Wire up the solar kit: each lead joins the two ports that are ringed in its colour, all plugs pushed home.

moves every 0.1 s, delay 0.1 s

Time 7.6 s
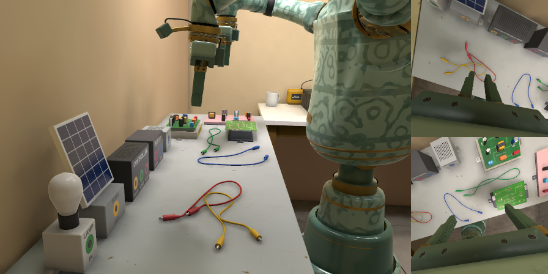C515 R518524565495600501521501598110e569465621 L494537432487599499492500600024e542470375

R512539526501503501500 L483550477500494504500
R509530520 L482551477500494505500
R506521514500502500500 L482550478500495505500
R504512509 L485544481499496504500
R502507505 L487537484499496503500
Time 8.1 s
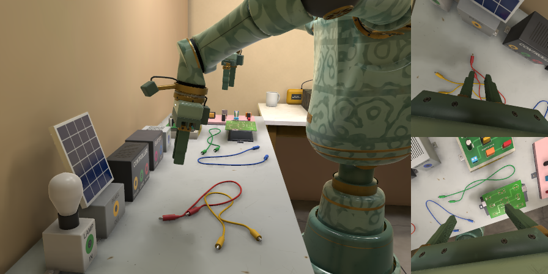C515 R523542576494600501526501597110e577473626 L485565419481598497482500598024e541483375

R501503502 L490527489500497503500e496510505
L493518492500498502500
L496510495
L498507497500499501500
hold
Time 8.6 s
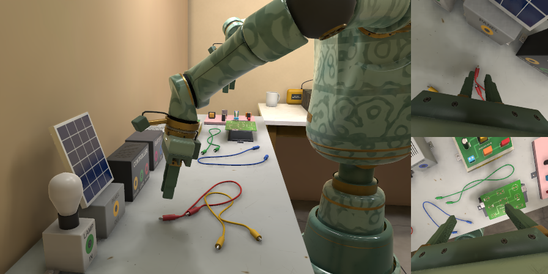C515 R524543577494600501526500597110e578473626 L481577414479598495478500598024e540487377

hold
hold
hold
hold
L501504499
L503509499
